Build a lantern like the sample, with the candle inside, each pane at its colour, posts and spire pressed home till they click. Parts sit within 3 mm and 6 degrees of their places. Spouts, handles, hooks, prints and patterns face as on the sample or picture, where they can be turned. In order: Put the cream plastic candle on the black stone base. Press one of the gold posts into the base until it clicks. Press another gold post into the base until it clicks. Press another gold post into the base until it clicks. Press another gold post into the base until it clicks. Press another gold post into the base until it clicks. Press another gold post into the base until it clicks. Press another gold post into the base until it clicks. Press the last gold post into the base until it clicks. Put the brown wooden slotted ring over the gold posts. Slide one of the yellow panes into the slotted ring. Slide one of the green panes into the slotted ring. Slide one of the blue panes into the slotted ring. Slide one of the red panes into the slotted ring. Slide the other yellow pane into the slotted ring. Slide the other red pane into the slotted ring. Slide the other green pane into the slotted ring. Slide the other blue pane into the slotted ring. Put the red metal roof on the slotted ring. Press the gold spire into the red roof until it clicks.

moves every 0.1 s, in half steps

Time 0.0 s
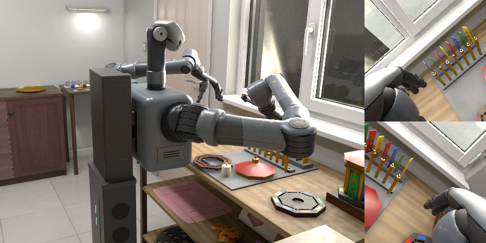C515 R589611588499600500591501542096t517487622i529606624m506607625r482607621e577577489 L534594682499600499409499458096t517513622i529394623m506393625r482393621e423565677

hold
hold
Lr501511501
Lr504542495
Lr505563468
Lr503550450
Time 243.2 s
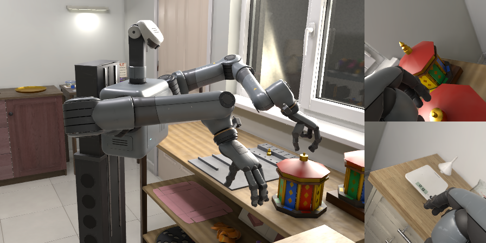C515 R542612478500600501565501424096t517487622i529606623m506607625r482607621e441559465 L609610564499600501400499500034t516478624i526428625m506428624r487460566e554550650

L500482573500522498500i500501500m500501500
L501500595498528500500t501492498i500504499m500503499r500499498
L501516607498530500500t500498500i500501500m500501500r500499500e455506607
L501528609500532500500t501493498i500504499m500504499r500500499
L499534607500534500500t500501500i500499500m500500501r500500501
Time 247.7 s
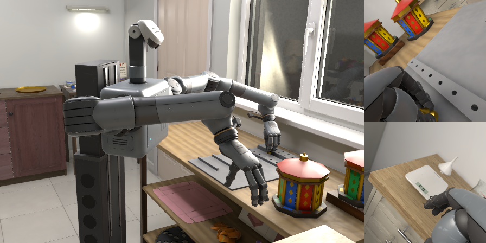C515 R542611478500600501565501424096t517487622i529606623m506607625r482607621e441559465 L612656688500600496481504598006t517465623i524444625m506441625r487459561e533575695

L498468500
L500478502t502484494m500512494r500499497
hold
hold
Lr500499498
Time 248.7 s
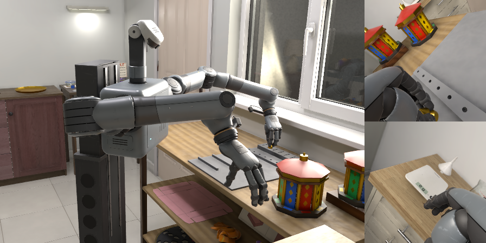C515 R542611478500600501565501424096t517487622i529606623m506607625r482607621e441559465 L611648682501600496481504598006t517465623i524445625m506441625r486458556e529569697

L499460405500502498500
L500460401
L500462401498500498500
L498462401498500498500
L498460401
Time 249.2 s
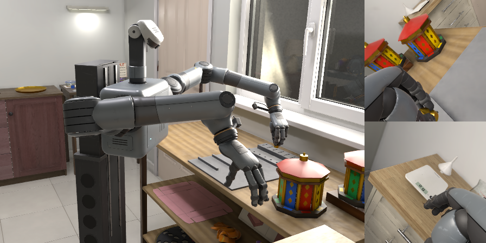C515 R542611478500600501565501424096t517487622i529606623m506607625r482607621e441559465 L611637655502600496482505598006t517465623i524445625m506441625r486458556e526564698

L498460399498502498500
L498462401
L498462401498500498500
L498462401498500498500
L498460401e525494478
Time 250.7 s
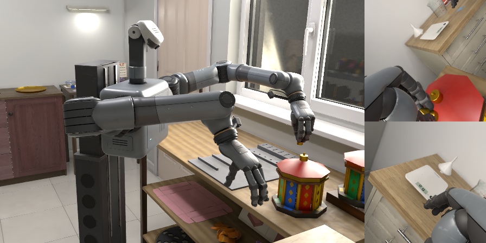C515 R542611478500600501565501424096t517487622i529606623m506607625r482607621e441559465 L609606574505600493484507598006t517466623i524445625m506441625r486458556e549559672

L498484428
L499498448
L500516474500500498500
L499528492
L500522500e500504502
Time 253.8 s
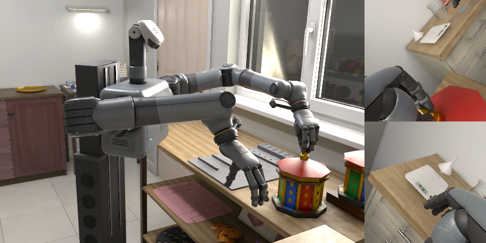C515 R542611478500600501565501424096t517487622i529606623m506607625r482607621e441559465 L608611562508599490486511598005t516464622i524445624m506441626r486458556e553562665

hold
hold
L500502500
L498506502500498500500t503483494i499510497m500511495
L498506502t501494498i500503499m500504498
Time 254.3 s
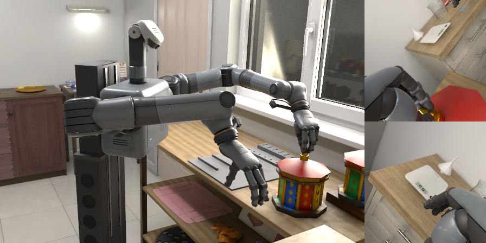C515 R542611478500600501565501424096t517487622i529606623m506607625r482607621e441559465 L608612562508599490485511598005t516465622i524445625m506441626r486458556e553562665

L498504502t500501500i500499500m500499500
Lt500501500i500498500
Lt500502500i500498500m500498500
L500502500t500502500i500498500m500497500
Lt500506500i501492499m500493499r500501502
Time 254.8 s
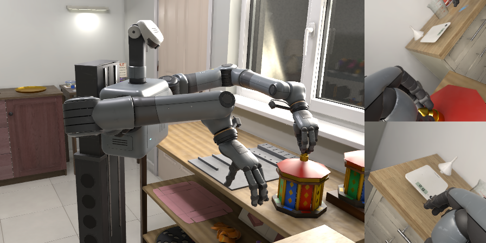C515 R542611478500600501565501424096t517487622i529606623m506607625r482607621e441559465 L608612563508599490485511598011t515467622i524442625m506437626r486458556e553562665

Lt501513501i501488499m500489499r500501505
Lt501513501i501485500m500492499r500501505
Lt501506501i501492501m500496500r500501506
Lt501500500r500501505
Lr500501504
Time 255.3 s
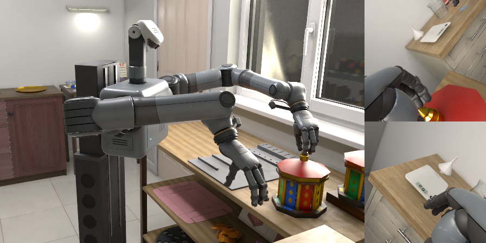C515 R542611478500600501565501424096t517487622i529606623m506607625r482607621e441559465 L608612563508599490485511598034t517478623i526428625m506428625r487460565e553562665

Li500501500m500501500r500500503
L500496500
L500480500
L498462500
L492452501
L480448505
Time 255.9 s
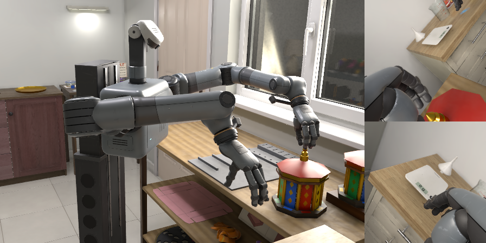C515 R542611478500600501565501424096t517487622i529606623m506607625r482607621e441559465 L608606563508599490485511598032t517478623i526429625m506429625r487460567e552560665

L453448509e480468527
L427454514
L413460516
L413470516
L435490511
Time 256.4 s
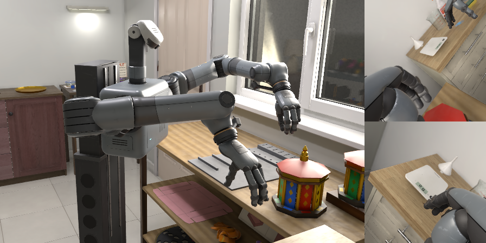C515 R541611478500600501565501424096t517487622i529606623m506607625r482607621e441559465 L589594566508599490484511598032t517478623i526429625m506429625r487460567e545553676

L459506508
L482510503
L496504501
L498500500500500500500
hold
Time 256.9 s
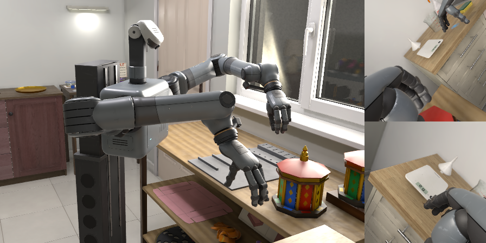C515 R542611478500600501565501424096t517487622i529606623m506607625r482607621e441559465 L584595567508599491484511598032t517478623i526429625m506429625r487460567e543553679

L500500500
hold
hold
hold
hold
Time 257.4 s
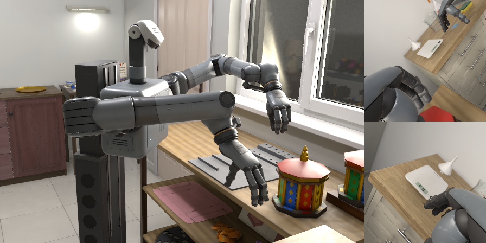C515 R542611478500600501565501424096t517487622i529606623m506607625r482607621e441559465 L584595567508599491484511598032t517478623i526429625m506429625r487460567e543553679

hold
hold
hold
hold
hold
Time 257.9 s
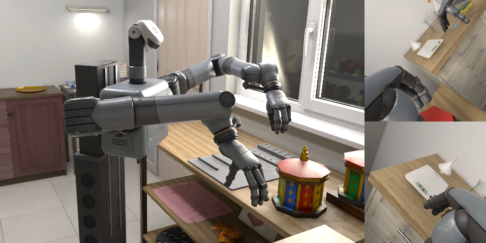C515 R542611478500600501565501424096t517487622i529606623m506607625r482607621e441559465 L584595567508599491484511598032t517478623i526429625m506429625r487460567e543553679

done
